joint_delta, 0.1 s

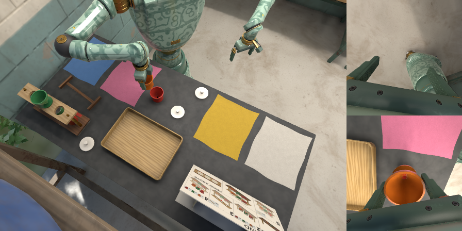R joints 90 62 -89 131 -130 106 -24, 362 -241 180, 1 1 -100, -87 50 0, 76. L joints 40 73 -53 127 98 -101 81, 343 332 85, 0 0 -100, 0 -100 0, 110. Torso joints 341. Base. Camera 935 -290 1035, -37 12 -92, 35 93 -2

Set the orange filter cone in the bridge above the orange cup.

R512576501486516502435497 L500500500500500499501500 B500500500
